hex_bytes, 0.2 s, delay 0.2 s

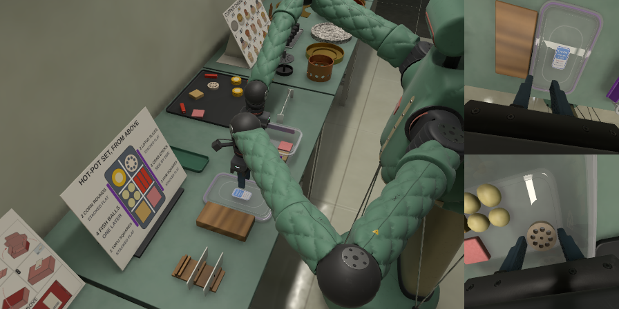R 84 1024 1247, 0 100 0, -93 0 38, 55. L 35 901 884, 0 100 1, 39 -1 92, 31. Base. Camera 1863, 0 67 74, 100 0 0

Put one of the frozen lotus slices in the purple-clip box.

7FA803731800800800723804800803800800800B80800800800
